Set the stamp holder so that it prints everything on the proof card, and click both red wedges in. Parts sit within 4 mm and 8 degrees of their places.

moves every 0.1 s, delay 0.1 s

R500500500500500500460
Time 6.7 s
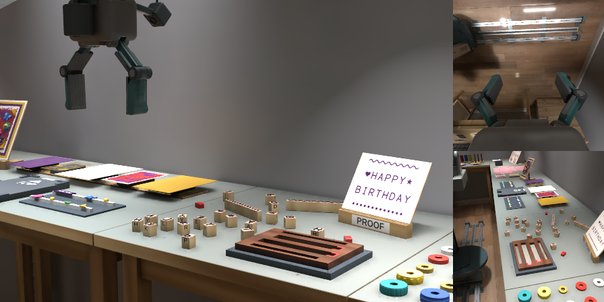C509 R464521451500600500580500439096e445470467

R502500504500501500460
R505500509500502500460
R511501522500504500460
R517502535500506500460
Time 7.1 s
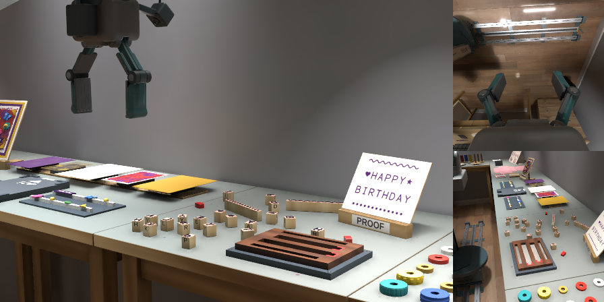C509 R465521453500600500579500438080e446470468

R524503550500509500460
R530505560500511500464
R533507566500512500500
R533508567500512500500
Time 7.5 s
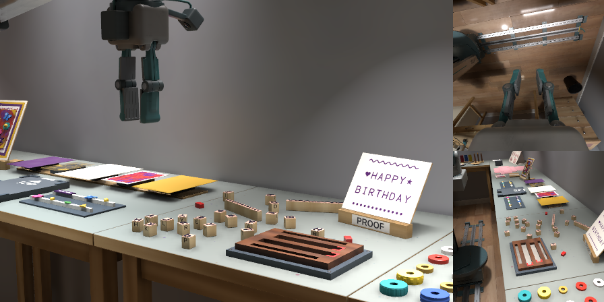C509 R473522471500600500571500430023e452471482

R533510568500512500500
R533511568500513500500
R534513568501513500500
R534514568501513500500
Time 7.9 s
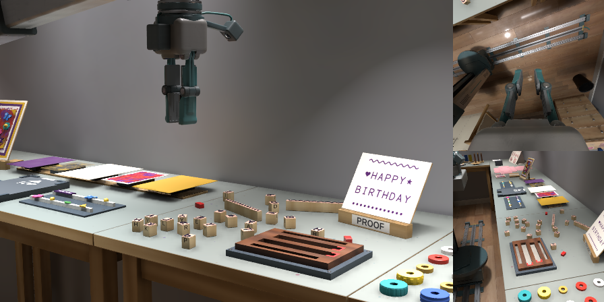C509 R485526495500600499560500420023e462474504

R534515568501512500500
R533516568500512499500
R533517568500512499500
R533518567500512500500
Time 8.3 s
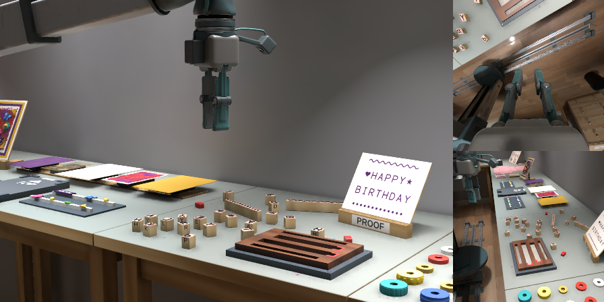C509 R497531519500600500547500412023e473479525

R534519567500512500500
R534520568500513500500
R533521568501513499500
R533522568501513499500
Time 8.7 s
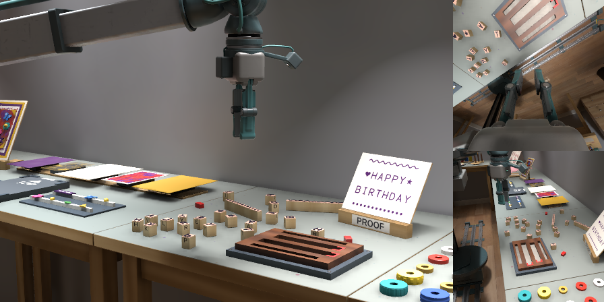C509 R509538543500600499532499405023e483485547

R533524567501512500500
R534524568500512500500
R534525568500512500500
R534526568500512500500
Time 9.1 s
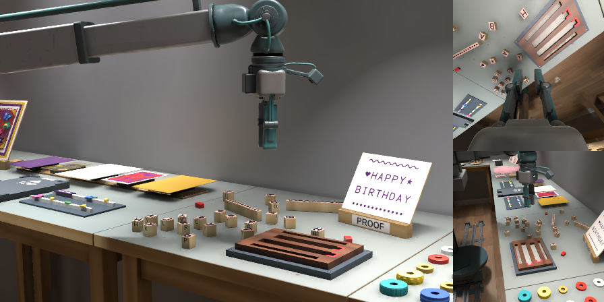C509 R520547568500600500518500402023e494492568

R533527568500512500500
R534528568501513499500
R533529568501513499500
R533529568501513500500
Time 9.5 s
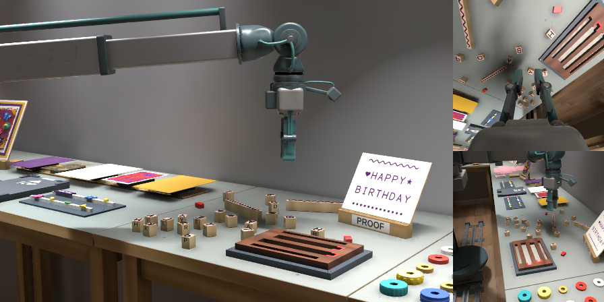C509 R532556592500600500502500400023e506500590

R533530568500512500500
R534531568500512500500
R532530564500511500500
R529529558500511500500
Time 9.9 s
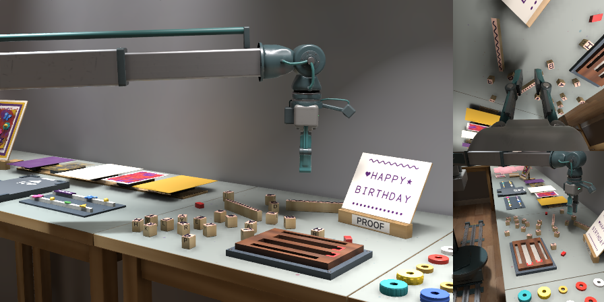C509 R544567616500600500487500401023e518510611

R523525546500509499500
R516520533501506499500
R509514518
R504509508501501500500
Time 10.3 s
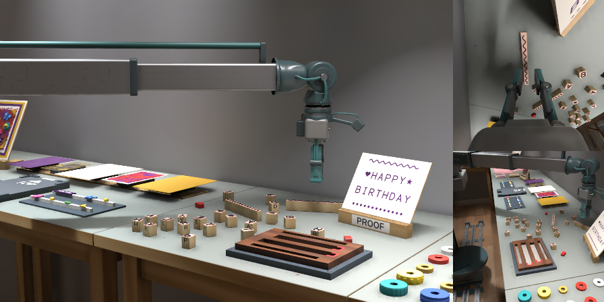C509 R552576632500600500477500403023e526518628

R501505502
R500503500
hold
hold
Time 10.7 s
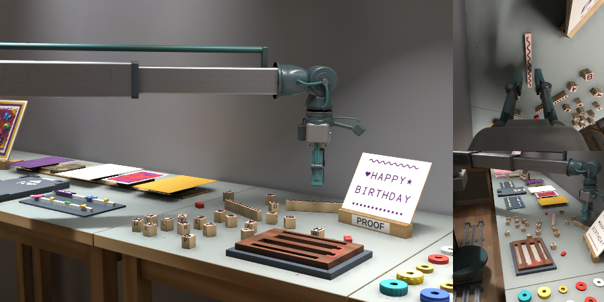C509 R552578633500600500476500403023e527520629

hold
R499508500
R498516500
R497523500
R497523500
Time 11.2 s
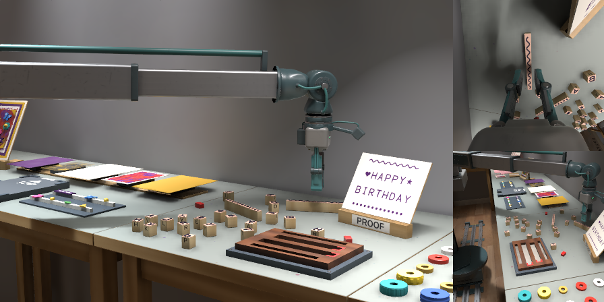C509 R552581633500600500476500403023e527523629

R498521499
R499517499
R500512500
R500508500500500500485
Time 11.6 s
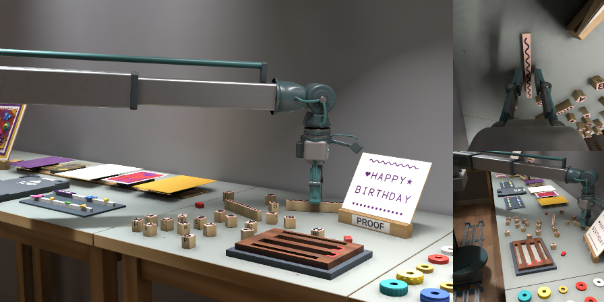C509 R551588633500600500476500403023e526529629

hold
R500502500
hold
hold
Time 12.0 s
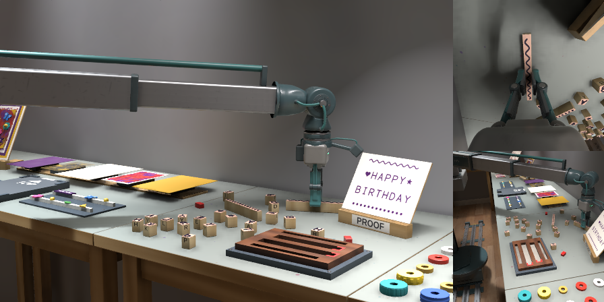C509 R551590633500600500476500403012e526531629

hold
R500499500
R500492500500500500490
R500482500
R500466500
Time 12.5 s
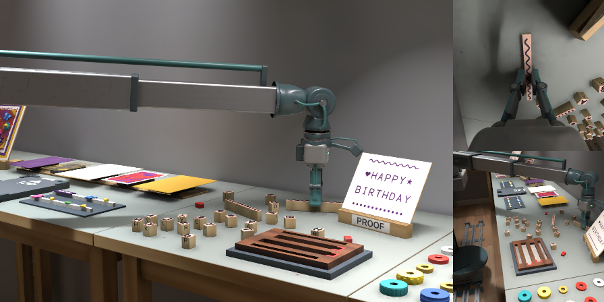C509 R551589633500600500476500403011e526531629

R500455500
R500451500
R499455499
R499463494500501500500
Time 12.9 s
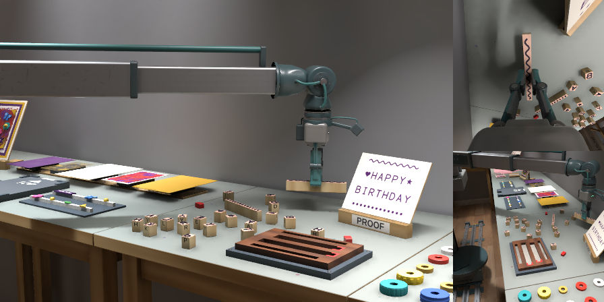C509 R551576633500600500476500403011e526518629

R498473486500503500500
R496484471500505500500
R494493457500507500500
R492499444500509500500
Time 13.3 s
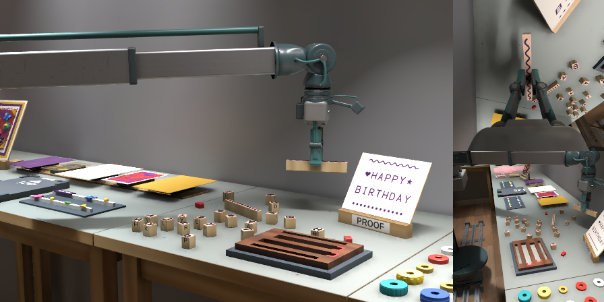C509 R550565628500600500474500404011e525509625

R491500435500510500500
R490500431499511500500
R489500429499511500500
R489500429499511500500
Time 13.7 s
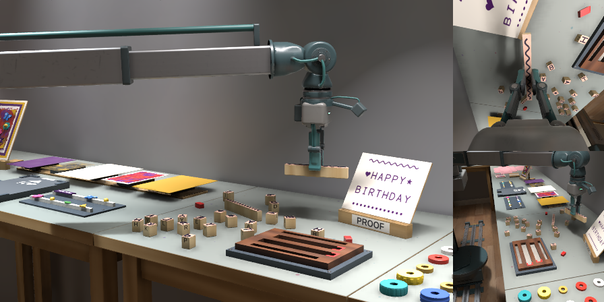C509 R548564607500600500463500407011e522508605

R489500429500511500500
R490500429500511500500
R490500430500511500500
R491500435500510500500
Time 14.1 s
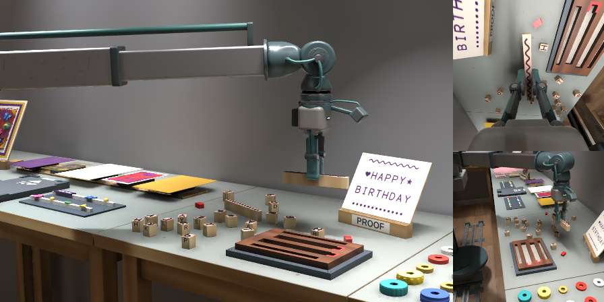C509 R544564581500600500450500413011e519508583

R491501443500509500500
R494503458499507500500
R496508472
R498518486499502500500
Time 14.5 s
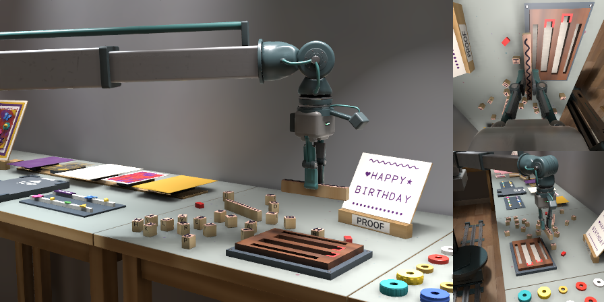C509 R541565561500600500441501419011e516509564

R499527494
R500533499
R500533500
R500528500
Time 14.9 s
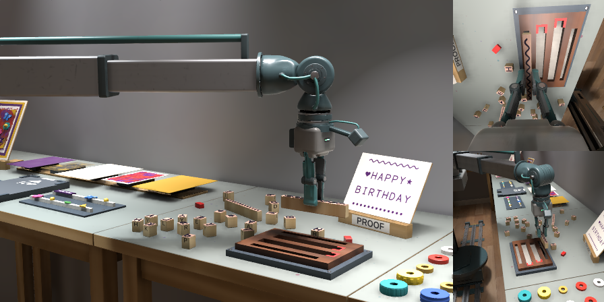C509 R540573557500600500439500421011e515516561

R500521500
R500513500
R500508500
hold
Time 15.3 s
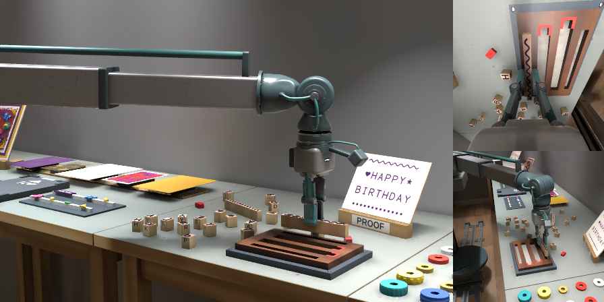C509 R540581557500600499439500421011e516523561

hold
hold
hold
R500502501499500498500
R500503502497500496500
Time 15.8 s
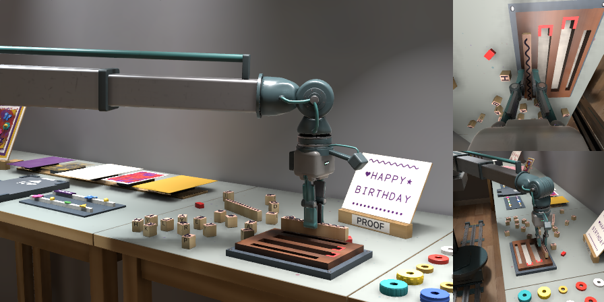C509 R540582557500600499439500421011e516524561

R500505502
R500505501
R499505500
R499504501501500501500
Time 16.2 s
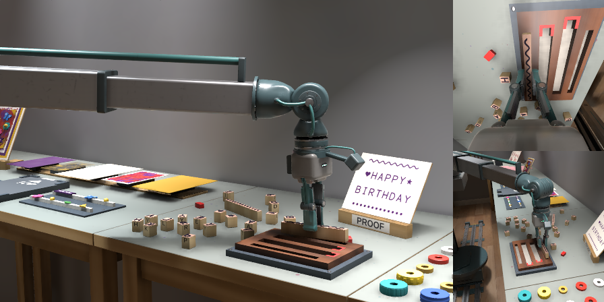C509 R540584557504600497439500421011e514526563

R499504501
R500505500502500503500
R501506499502500503500
R501506499502500503510
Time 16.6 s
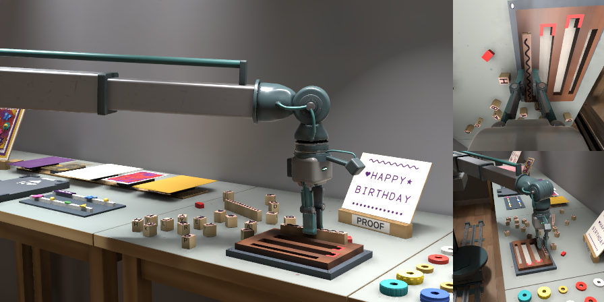C509 R540585557502600498439500421011e514527562

R501504499501500501505
hold
hold
hold
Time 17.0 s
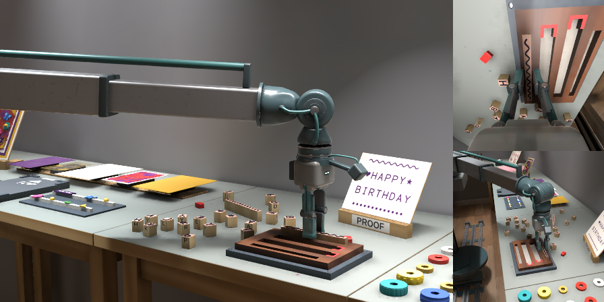C509 R541587557500600500439500420016e516529561

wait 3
R500493500
R499486501
R497480503500502500500
R493480508500504500517
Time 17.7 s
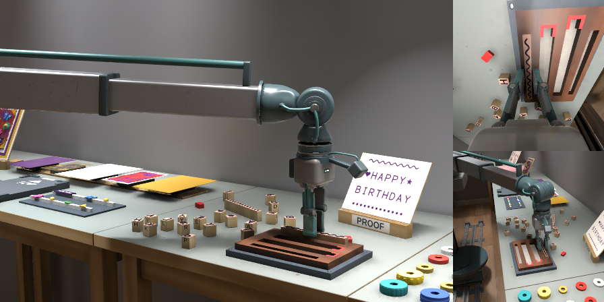C509 R541585557500600500439500421016e516527561

R483486519500508501500
R472494531500513501500
R459499544500519500500
R449500553500524500500
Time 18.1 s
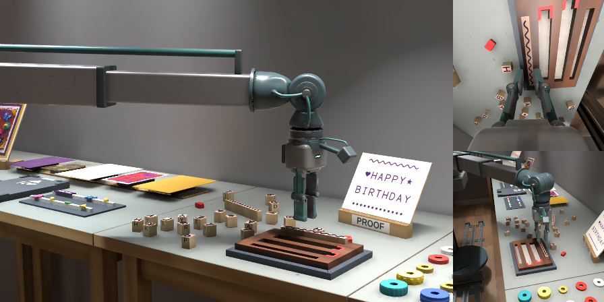C509 R534579565500600500431500428030e507522570

R444500560500526500500
R443500561500527500500
R447501557501525500500
R453502550501522500500
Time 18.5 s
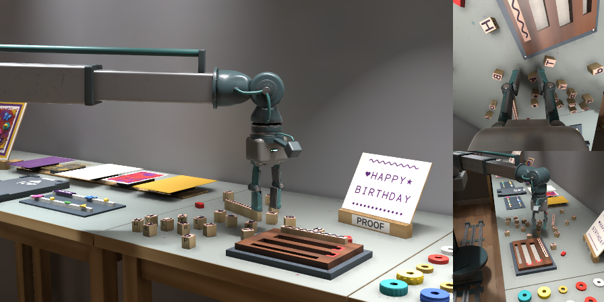C509 R517579583500600499414500450033e492522584

R465504537501517500500
R477507525500511500500
R489508512
R496508505500502501500
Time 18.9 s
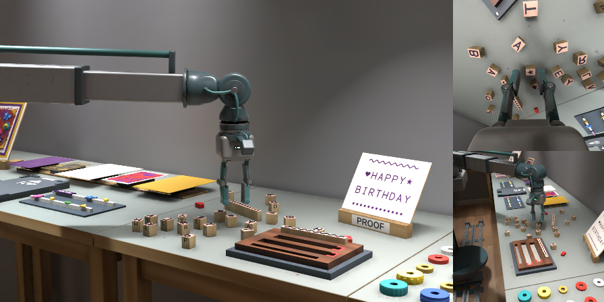C509 R503581597501600500404500470033e477523597

R499506501
hold
hold
hold
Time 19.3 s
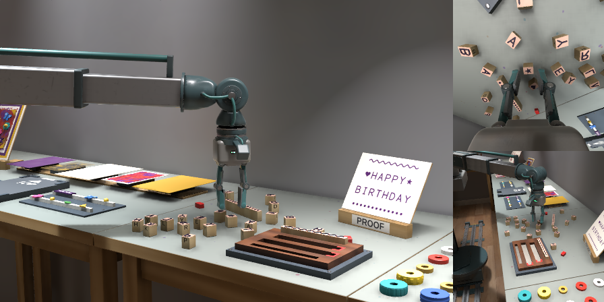C509 R502583599500600500404500472033e477525598

R500506500500499500500
R500512500500498500500
R500516500
R501516500
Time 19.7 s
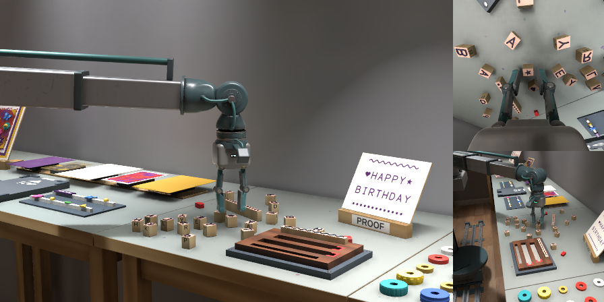C509 R501586599500600500404500471033e477527598

R500513500
R500508500500499500481
R500504500
R500501500
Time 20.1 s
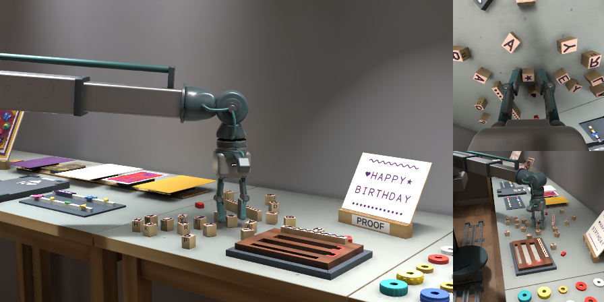C509 R502590599500600500405500470032e477531598

hold
hold
hold
R500499500
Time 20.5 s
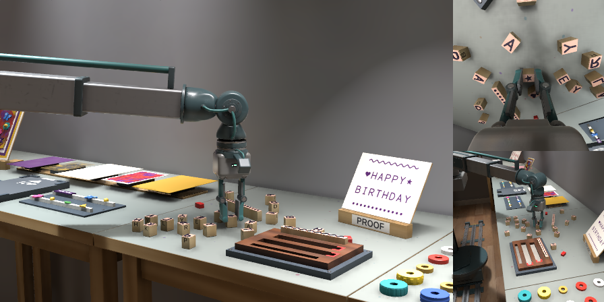C509 R502590599500600500405500470021e477531598

R500493500500500500490
R500485500
R501475498
R503470495500498500500
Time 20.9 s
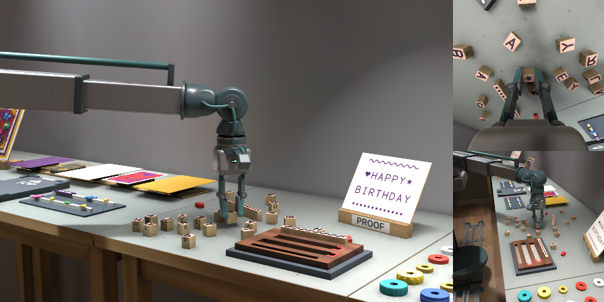C509 R502587599500600500405500470021e477529598

R508472486500494500500
R515478475500489500500
R524488460500483500500
R531495448500478500500
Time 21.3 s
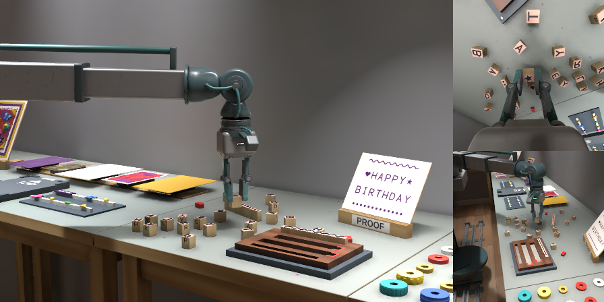C509 R505577593500600500408500462021e479521595

R536499439500474500500
R538500437500473500500
R536501441500474500500
R531502447500477500500
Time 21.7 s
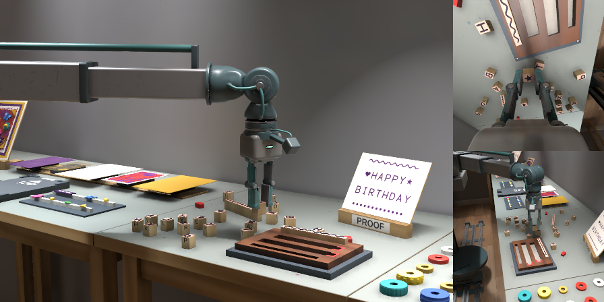C509 R518577572500600500424500435021e491520577

R523506460500483499500
R515510474500488499500
R508512487
R503511495
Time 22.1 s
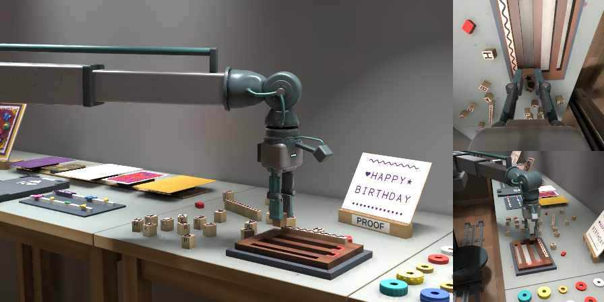C509 R526579559500600501439501421021e501521563

R500508499
R499506500
hold
hold
